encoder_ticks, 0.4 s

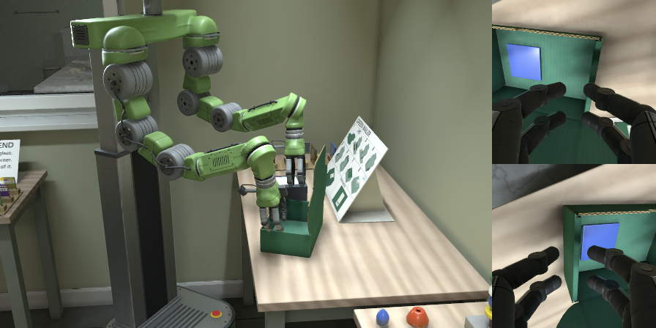R joints 2 6 47 59 71 -138 -49, 566 -136 893, 6 30 -95, -29 92 27, 30, tips 18 -23 147, 18 23 147, -18 23 147, -18 -23 147. L joints -9 -19 84 47 53 -129 -13, 522 94 931, 14 -14 -98, -31 93 -18, 18, tips 18 17 146, 18 -16 145, -18 -16 145, -18 16 146. Torso joints 706. Base. Camera 1237 -1398 1599, -49 80 -34, 86 52 -2
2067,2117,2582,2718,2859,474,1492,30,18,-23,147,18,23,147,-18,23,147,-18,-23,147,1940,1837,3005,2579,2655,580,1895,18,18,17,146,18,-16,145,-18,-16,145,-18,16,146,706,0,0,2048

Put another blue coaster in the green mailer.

2067,2112,2598,2704,2853,480,1486,30,18,-23,147,18,23,147,-18,23,147,-18,-23,147,2119,1768,3041,2642,2721,477,2007,20,18,17,146,18,-18,146,-18,-18,146,-18,18,146,705,0,0,2048
